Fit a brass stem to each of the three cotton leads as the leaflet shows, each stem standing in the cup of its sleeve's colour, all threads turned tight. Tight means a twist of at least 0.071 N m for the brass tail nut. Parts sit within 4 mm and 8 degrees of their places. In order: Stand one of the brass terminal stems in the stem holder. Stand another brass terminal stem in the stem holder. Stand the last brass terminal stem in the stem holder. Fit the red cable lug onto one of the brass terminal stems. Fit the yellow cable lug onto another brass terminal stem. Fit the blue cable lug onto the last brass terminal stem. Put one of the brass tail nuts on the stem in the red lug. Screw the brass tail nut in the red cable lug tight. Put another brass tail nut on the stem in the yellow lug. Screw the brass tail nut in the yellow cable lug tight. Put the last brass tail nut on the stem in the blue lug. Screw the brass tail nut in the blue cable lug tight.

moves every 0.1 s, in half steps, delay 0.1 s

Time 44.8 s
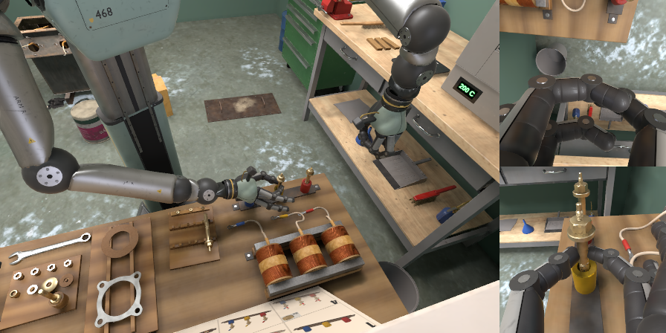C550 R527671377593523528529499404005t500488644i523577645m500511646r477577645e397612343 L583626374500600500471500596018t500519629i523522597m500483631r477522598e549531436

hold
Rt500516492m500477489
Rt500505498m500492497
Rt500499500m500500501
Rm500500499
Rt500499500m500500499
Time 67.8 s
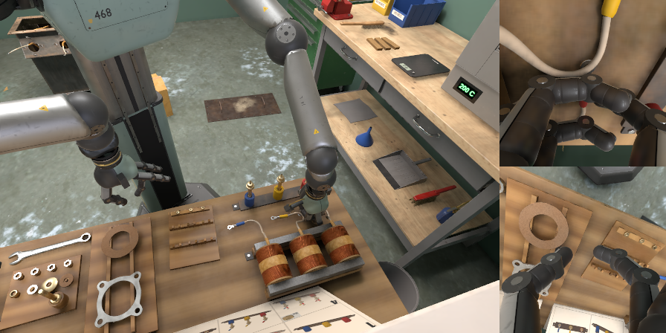C550 R424650352500600501574499567022t500480645i523602629m500519646r477602629e382554298 L552690363507599512465492593017t500519629i523522597m500484630r477522598e523572409

Lt500491506
Lt500485499m500506502
Lt500481492m500506502
Lt500493498m500510495
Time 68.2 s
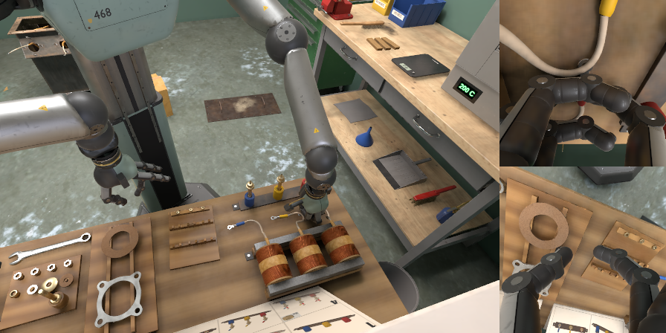C550 R424650352500600501574499567022t500480645i523602629m500519646r477602629e382554298 L552689363507599512465492593005t500511632i523522597m500488632r477522598e524571409

Lt500484496m500511493
Lt500481490
hold
Lt500481489
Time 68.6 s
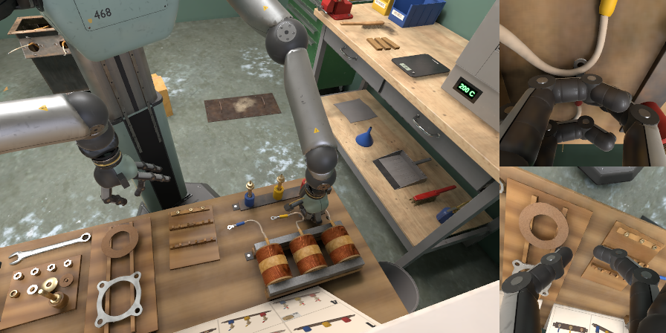C550 R424650352500600501574499567022t500480645i523602629m500519646r477602629e382554298 L552689363507599512465492593002t500506632i523522597m500486632r477522598e524571409

Lt500482489
Lt500482488
Lt500482488
Lt500482488
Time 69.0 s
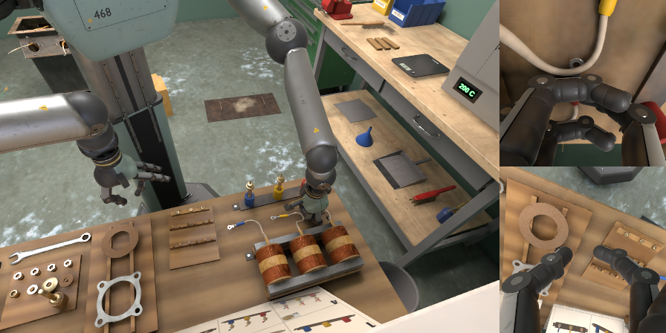C550 R424650352500600501574499567022t500480645i523602629m500519646r477602629e382554298 L552689363507599512465492593002t500502631i523522597m500483632r477522598e524571409

L504502502500504500500
L510502501500510502500
L514500503500512500500
L514498505500510500500
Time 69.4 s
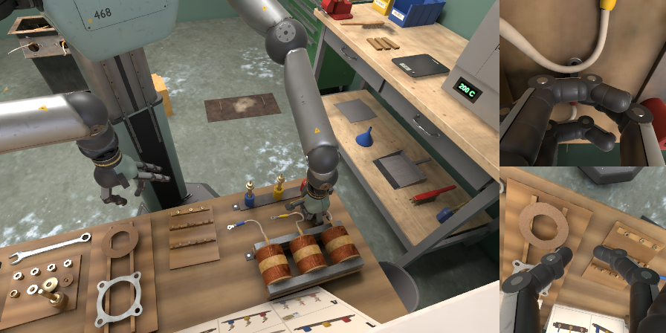C550 R424650352500600501574499567022t500480645i523602629m500519646r477602629e382554298 L554689363507599511469492595002t500501632i523522597m500481632r477522598e523571409

L513486507502506500500
L509474507502504500500
L505464508504508500500
L503462512510514497500
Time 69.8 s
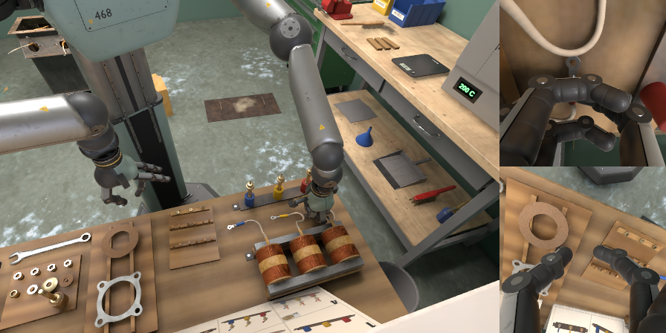C550 R425650352500600501574499567022t500480645i523602629m500519646r477602629e382554298 L556686363508599512474491596001t500499632i523522597m500480634r477522598e525569409

L499466510516522497500
L497472506520528496500
L497474506520528496500e453514462
L497472508520528496500
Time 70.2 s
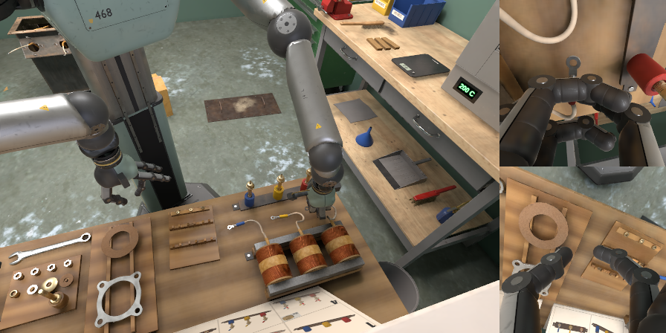C550 R424650352500600501574499567022t500480645i523602629m500519646r477602629e382554298 L557679365513597522491479597002t500500633i523522597m500480634r477522598e524565405

L497474512522528496500
L497472508520528496500
L495472508520528496500
L497472510520530496500
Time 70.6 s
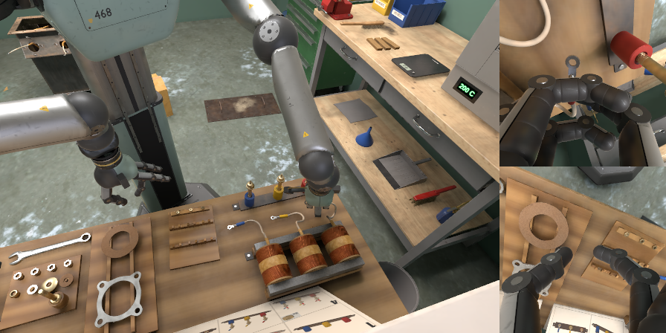C550 R424650352500600501574499567022t500480645i523602629m500519646r477602629e382554298 L557674366521592532510465593002t500499632i523522597m500480634r477522598e516566399

L495472512514530501500
L497468512504530504500
L499468514499532508500
L499466514497534510500
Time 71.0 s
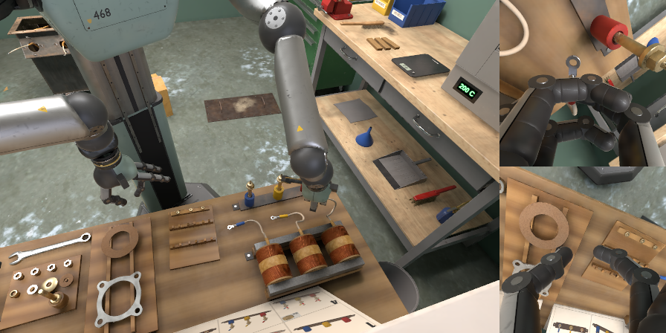C550 R424650352500600501574499567022t500480645i523602629m500519646r477602629e382554298 L556668367528590534532458585002t500499633i523522597m500480634r477522598e519560399

R500498504 L497466512497532512500
L497466508495532512500
L497470512495532512500
L497472516497532512500
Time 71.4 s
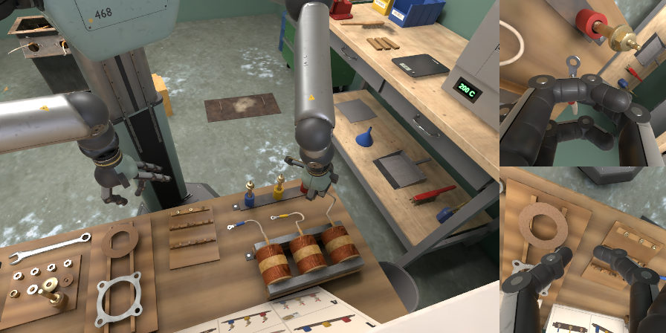C550 R425650352500600501574499567022t500480645i523602629m500519646r477602629e382554298 L556661369527593524555464575002t500500633i523522597m500480634r477522598e532548408

L500476522497534512500e538474545
L502480524497532512500e538490553
L502484526497530510500e534496551
L500488524499526508500e526498546
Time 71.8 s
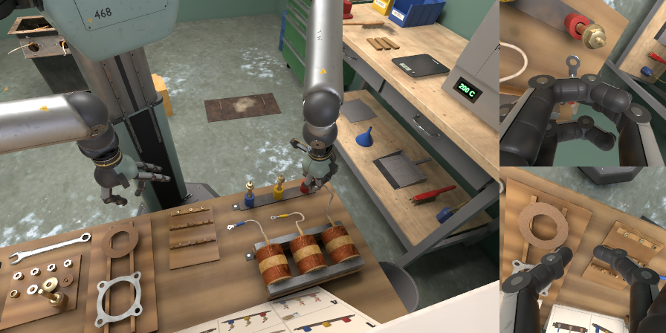C550 R425650352500600501574499567022t500480645i523602629m500519646r477602629e382554298 L556656373524596516575472560002t500499633i523522597m500480634r477522598e540541419

L502494520497520508500
L501500518497514506500
hold
L498498504498502502500
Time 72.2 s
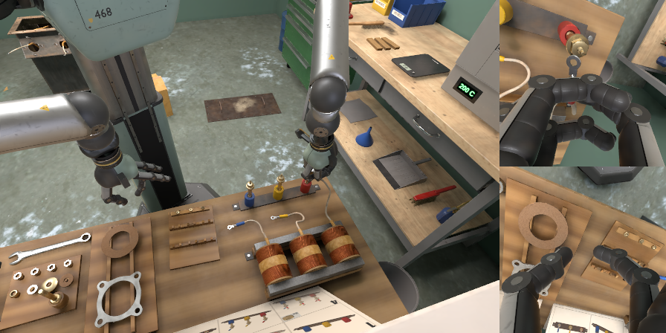C550 R425650352500600501574499567022t500480645i523602629m500519646r477602629e382554298 L557656377521597511584476549002t500500633i523522597m500480634r477522598e545540428

hold
L498498502500500500500
L498498504500500500500
L502500506495498510500
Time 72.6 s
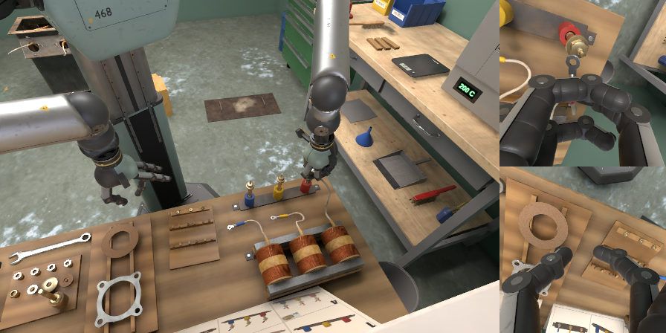C550 R425650352500600501574499567022t500480645i523602629m500519646r477602629e382554298 L557655377521597510584477549001t500499633i523522597m500479634r477522598e546540429

L505502508488494521500
L509504513486492527500
L509506513484494531500
L507506511483494532500
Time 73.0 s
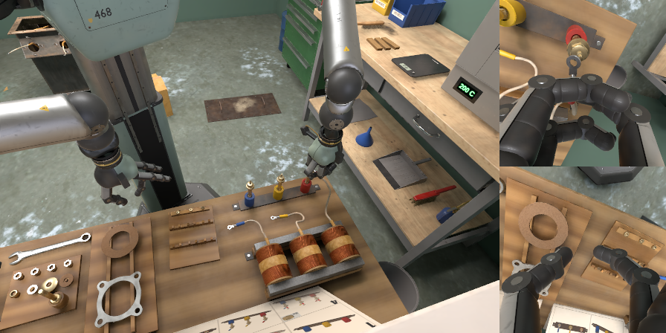C550 R425650352500600501574499567022t500480645i523602629m500519646r477602629e382554298 L558656378504600503584495554002t500500633i523522597m500480634r477522598e549541436

L507506509484494527500
L502508506491496515500
L500510502500498502500
L498510500504500496500
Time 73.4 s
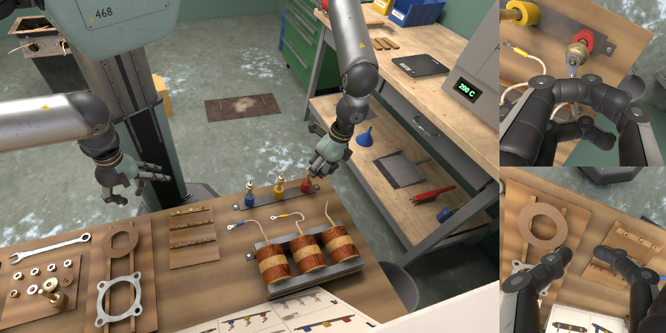C550 R425650352500600501574500567022t500480645i523602629m500519646r477602629e382554298 L559659380489599494582512556002t500499633i523522597m500479634r477522598e551544444

L496510500503502492500
L496508500503502492500
L498506502503500494500
hold
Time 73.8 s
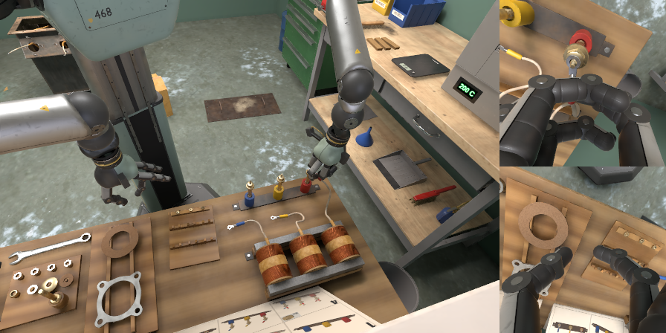C550 R425650352500600501574499567022t500480645i523602629m500519646r477602629e382554298 L559661379494600498583507556002t500499633i523522597m500480634r477522598e550545442

L498500502
hold
hold
hold
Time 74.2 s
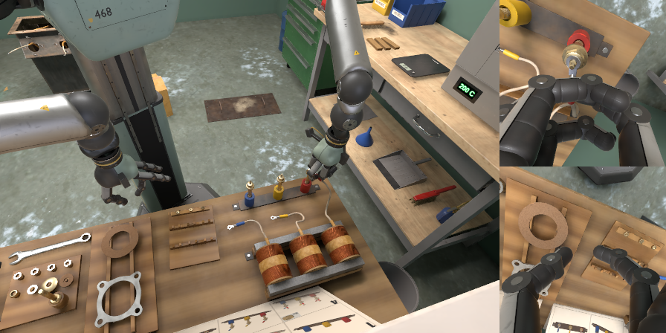C550 R425650352500600501574499567022t500480645i523602629m500519646r477602629e382554298 L559661380495600498582506556002t500500633i523522597m500480634r477522598e550546441

hold
L496500500
hold
hold
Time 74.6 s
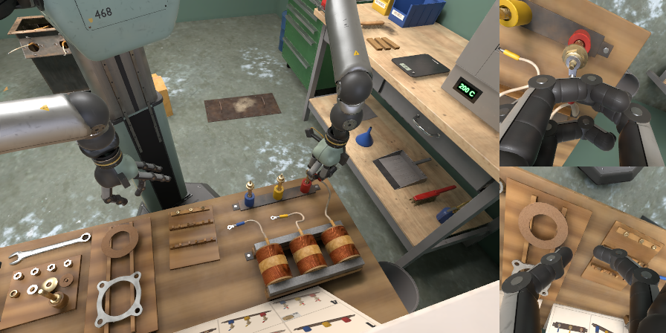C550 R425650352500600501574499567022t500480645i523602629m500519646r477602629e382554298 L558661379495600498582506556002t500499633i523522597m500479634r477522598e550546441

hold
Lt500512503m500493500
Lt500510501m500487504
Lm500488504
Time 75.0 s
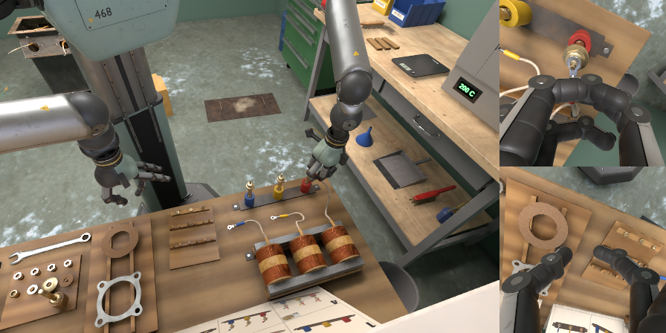C550 R425650352500600501574499567022t500480645i523602629m500519646r477602629e382554298 L558662379495600498582506556005t500502633i523522597m500479634r477522598e550546441

L498498502500500500500t500510500m500495503
Lt500511501m500502503
Lt500508502m500506503
Lt500504502m500506503
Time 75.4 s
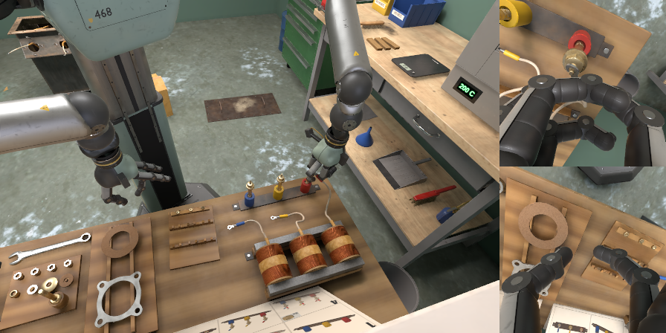C550 R425650352500600501574499567022t500480645i523602629m500519646r477602629e382554298 L558662379494600498582506556025t500514634i523522597m500471638r477522598e550546441

Lm500506502
Lm500503503
Lt500501501m500501503
Lt500501501m500499503
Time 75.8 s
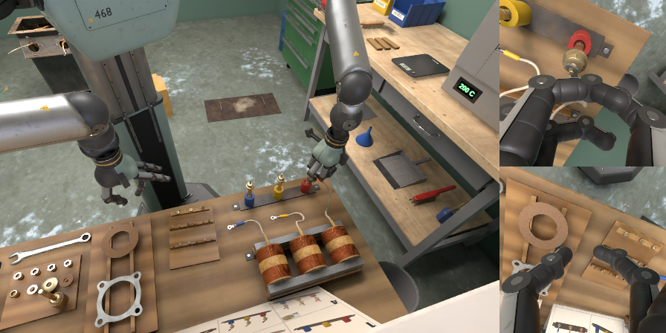C550 R425650352500600501574499567022t500480645i523602629m500519646r477602629e382554298 L558662379494600498582506556022t500516636i523522597m500476642r477522598e550546441

Lm500497503
L500496502t500501502m500496503
L500482502m500496502
L500468502
L500454502
L500448502
